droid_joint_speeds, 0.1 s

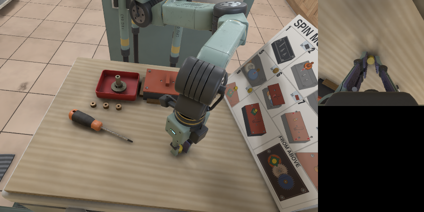R joints -60 106 86 80 75 97 111, 772 188 37, 0 0 -100, 74 -67 0, 18. Torso joints 563. Base. Camera 1032 135 516, -63 -3 -78, -14 99 7

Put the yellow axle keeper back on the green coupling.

[-0.11, 0.18, -0.18, 0.07, -0.16, 0.17, -0.02, 1.00, -0.001, 0.000, 0.000, 0.00]
